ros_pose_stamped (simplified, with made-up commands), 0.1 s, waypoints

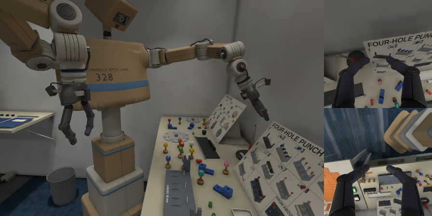R 345 -250 1089, 1 0 -100, -57 82 0, 40, tips 0 -29 146, 0 28 147. L 603 414 1079, 45 34 -83, 61 -79 1, 39, tips 0 28 146, 0 -28 146. Base. Camera 834 -376 1291, -72 64 -26, 66 75 1
right_pose: {position: {x: 0.3450, y: -0.2499, z: 1.0893}, orientation: {x: -0.300, y: 0.954, z: -0.001, w: 0.003}}
right_gripper: {position: 0.0402}
right_thumb: {thumb_x: 0.0000, thumb_y: -0.0288, thumb_z: 0.1465}
right_index: {index_x: 0.0000, index_y: 0.0280, index_z: 0.1466}
left_pose: {position: {x: 0.6034, y: 0.4145, z: 1.0793}, orientation: {x: -0.904, y: -0.312, z: -0.280, w: 0.089}}
left_gripper: {position: 0.0391}
left_thumb: {thumb_x: 0.0000, thumb_y: 0.0282, thumb_z: 0.1457}
left_index: {index_x: 0.0000, index_y: -0.0276, index_z: 0.1464}
base: {forward: 0.0000, left: 0.0000, turn_left: 0.000}

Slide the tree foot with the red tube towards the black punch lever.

right_pose: {position: {x: 0.3448, y: -0.2493, z: 1.0894}, orientation: {x: -0.298, y: 0.954, z: 0.003, w: 0.001}}
right_gripper: {position: 0.0404}
right_index: {index_x: 0.0000, index_y: 0.0284, index_z: 0.1468}
left_pose: {position: {x: 0.5685, y: 0.4173, z: 1.0749}, orientation: {x: -0.852, y: -0.475, z: -0.191, w: 0.107}}
left_gripper: {position: 0.0390}
left_thumb: {thumb_x: 0.0000, thumb_y: 0.0281, thumb_z: 0.1457}
left_index: {index_x: 0.0000, index_y: -0.0277, index_z: 0.1464}
base: {forward: 0.0000, left: -0.0001, turn_left: 0.000}
